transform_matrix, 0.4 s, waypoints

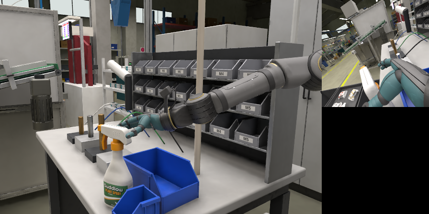R 532 -440 1056, 91 -17 -38, -22 -97 -10, 81, tips 13 -22 97, 18 100 97, 3 101 98. Camera 812 152 1237, -56 -81 -17, -83 56 0
matrix: 0.353 -0.218 0.910 0.532 -0.171 -0.971 -0.166 -0.440 0.920 -0.097 -0.380 1.056; gripper: 0.081; thumb: 0.013 -0.022 0.097; index: 0.018 0.100 0.097; middle: 0.003 0.101 0.098

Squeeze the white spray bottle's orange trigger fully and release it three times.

matrix: 0.389 0.153 0.909 0.531 -0.077 -0.977 0.197 -0.445 0.918 -0.147 -0.368 1.050; middle: 0.003 0.101 0.099
